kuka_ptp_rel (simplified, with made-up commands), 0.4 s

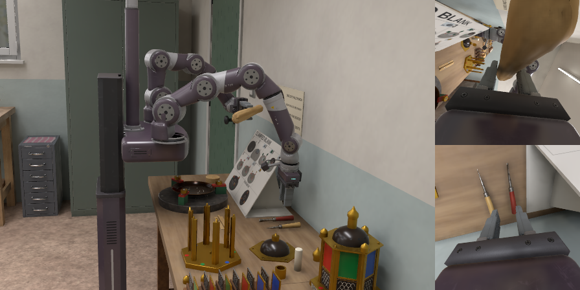R joints 20 56 6 92 17 29 -35, 477 -307 915, 1 15 -99, 1 99 15, 36. L joints 13 -2 84 58 -97 -94 -51, 430 45 1187, 9 -100 -2, -1 -2 100, 43. Torso joints 809. Base. Camera -141 -1814 1470, 22 95 -22, 97 -22 3

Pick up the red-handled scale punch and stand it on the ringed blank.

R: PTP_REL {A1 -1.71, A2 4.33, A3 0.03, A4 -3.95, A5 0.41, A6 -0.53, A7 1.04}
L: PTP_REL {A1 -0.02, A2 0.11, A3 -0.05, A4 -0.08, A5 0.02, A6 0.02, A7 0.05}
L: GRIP(32.8)
